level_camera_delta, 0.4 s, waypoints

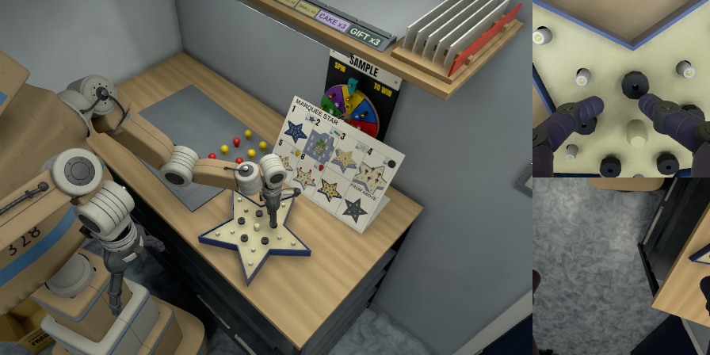R -244 754 364, 0 100 0, 41 0 91, 126, tips 0 -74 146, 0 74 147. L 27 1091 733, 0 100 0, 14 0 -99, 28, tips 0 22 146, 0 -22 146. Base. Camera 1158, 1 77 64, 100 -1 0

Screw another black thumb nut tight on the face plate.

R500500500 L510507491500401500501t500500500i500500500 B500500500
